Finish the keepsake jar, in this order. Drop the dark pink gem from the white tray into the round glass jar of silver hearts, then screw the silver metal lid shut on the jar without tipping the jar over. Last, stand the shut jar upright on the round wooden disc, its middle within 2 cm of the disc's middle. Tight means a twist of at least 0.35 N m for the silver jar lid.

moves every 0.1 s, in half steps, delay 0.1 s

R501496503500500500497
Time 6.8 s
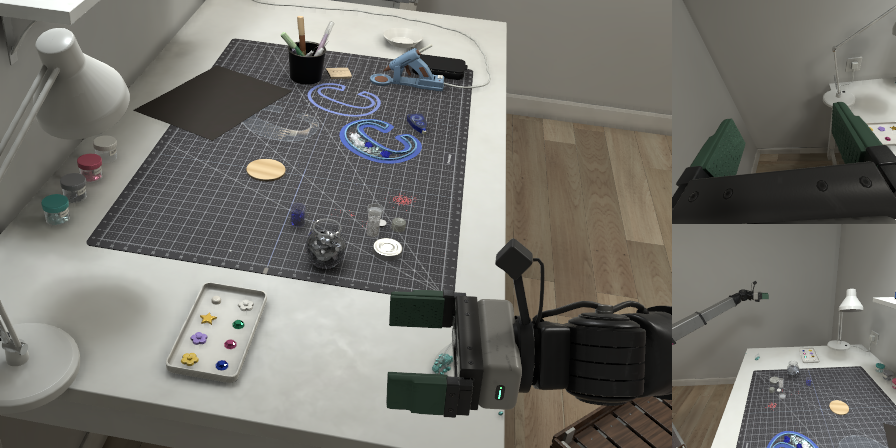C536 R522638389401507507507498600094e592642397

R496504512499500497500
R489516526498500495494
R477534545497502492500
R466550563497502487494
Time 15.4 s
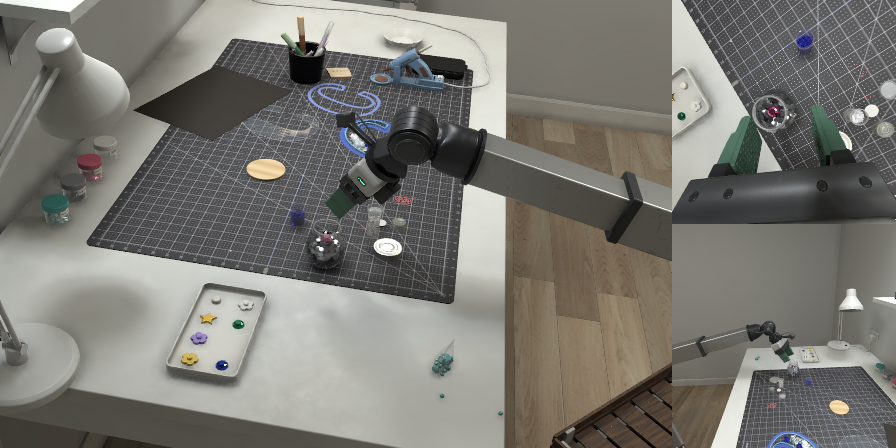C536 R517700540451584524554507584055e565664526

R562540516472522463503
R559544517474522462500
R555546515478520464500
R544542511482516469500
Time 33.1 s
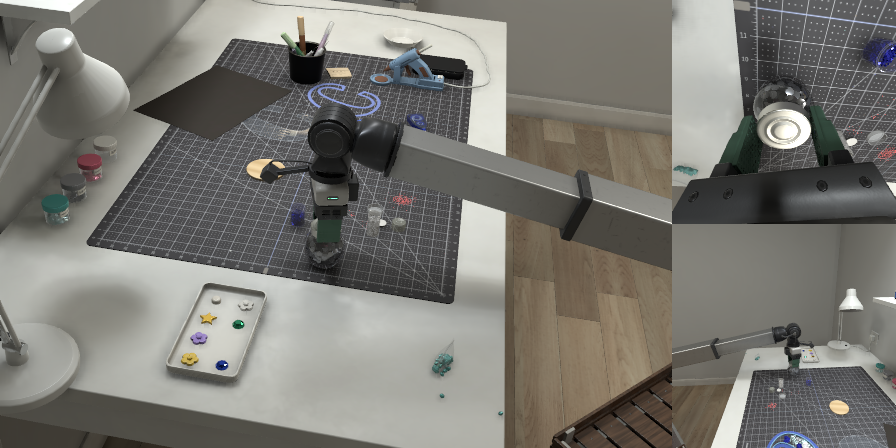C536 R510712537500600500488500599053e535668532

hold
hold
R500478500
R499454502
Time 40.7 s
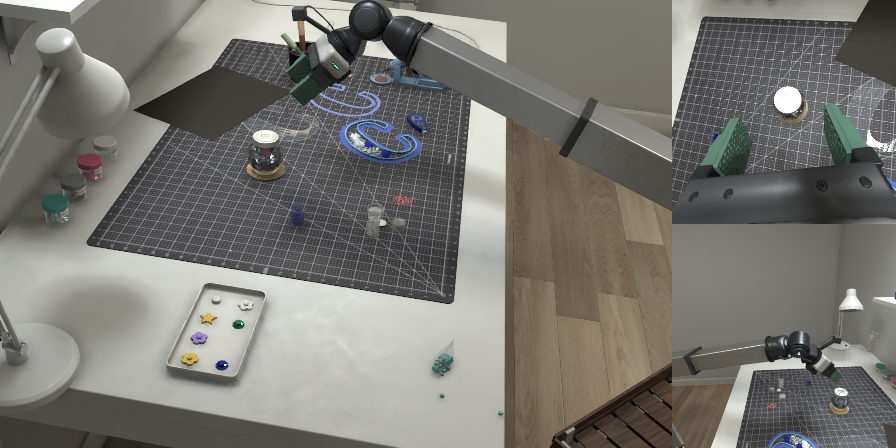C536 R492682610430571492488500599079e549653603

hold
hold
hold
hold
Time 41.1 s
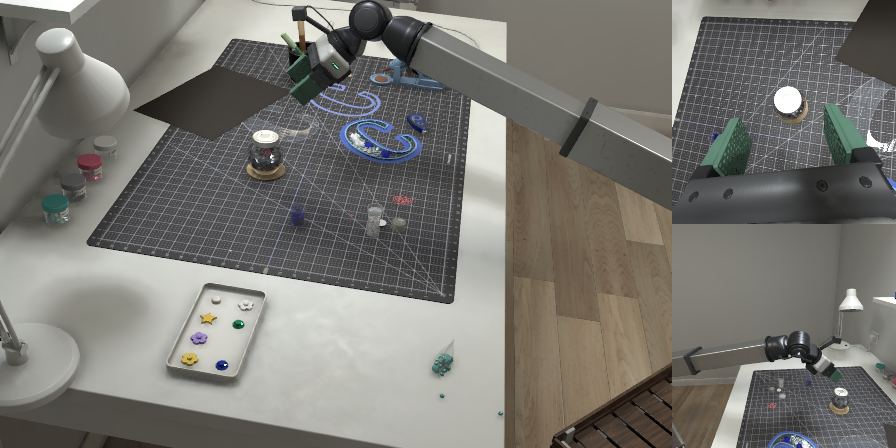C536 R492682610430571492488500599079e549653603

hold
hold
hold
hold
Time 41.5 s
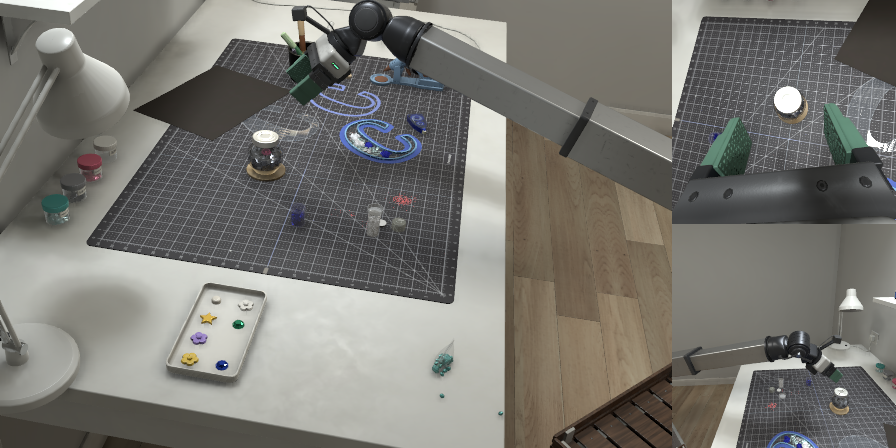C536 R492682610430571492488500599079e549653603

done
